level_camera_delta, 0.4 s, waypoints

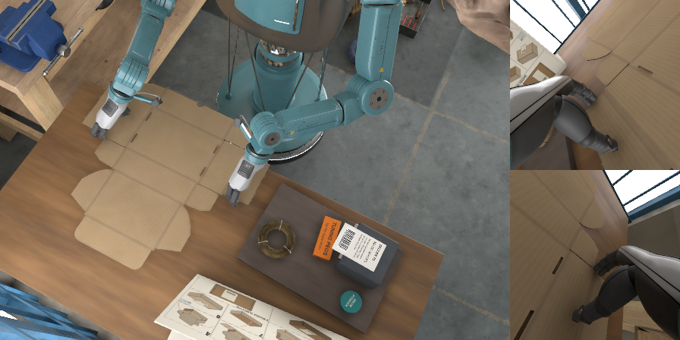R -359 1232 648, -14 96 26, -68 10 -73, 81, tips 15 -1 125, 21 95 125, 4 94 125. L 7 1233 467, 5 99 9, 52 -11 85, 80, tips 15 1 125, 21 -94 125, 4 -95 125. Base. Camera 1252, 3 92 38, 100 -3 0

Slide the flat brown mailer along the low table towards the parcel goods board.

R519497513502500499498t500500500i502495501m500500499 L521497510501500499499t500500500i500500500m499501501 B500500500
